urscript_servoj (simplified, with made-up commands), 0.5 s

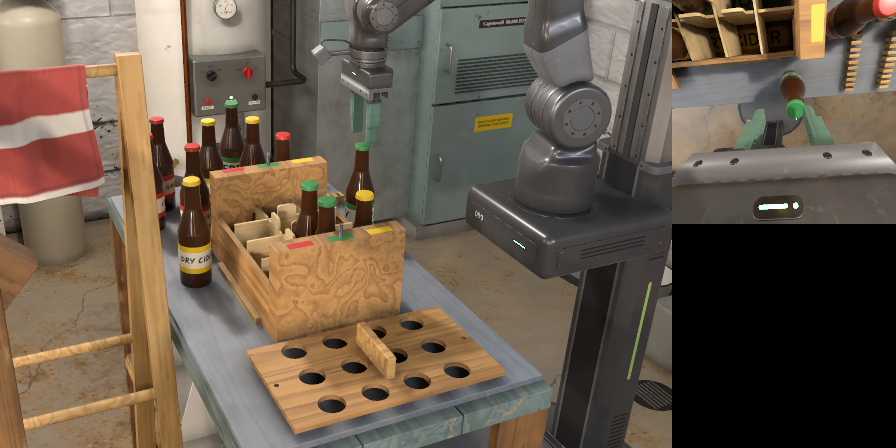R joints 14 19 107 0 54 -14, 391 -146 238, 0 1 -100, 0 -100 -1, 48. Torso joints 528. Base. Camera 1050 1099 741, -39 -81 -44, -90 43 3
servoj([0.2383, 0.3286, 1.8625, 0.0072, 0.9484, -0.2393])
rq_move(144)
set_torso([0.528])
set_base([0.000, 0.000, 0.0000])

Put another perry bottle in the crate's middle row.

servoj([0.2858, 0.3332, 1.8705, -0.0026, 0.9366, -0.2813])
set_base([0.000, 0.000, 0.0003])
